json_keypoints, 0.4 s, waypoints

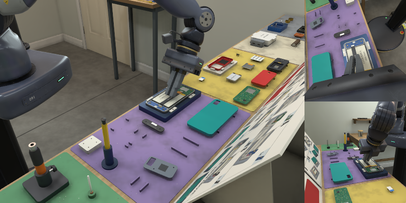R 507 174 45, -17 -51 -84, -95 32 0, 6. Base. Camera 713 -456 449, -33 77 -55, 92 38 -1
{"arm": {"points": [527.7, 236.3, 145.4, 519.1, 170.2, 44.7, 494.3, 178.7, 44.6]}, "base": [0.0, 0.0, 0.000]}

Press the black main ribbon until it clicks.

{"arm": {"points": [527.6, 236.2, 140.8, 520.4, 169.6, 40.2, 492.7, 179.1, 40.1]}, "base": [-0.1, -0.2, 0.000]}
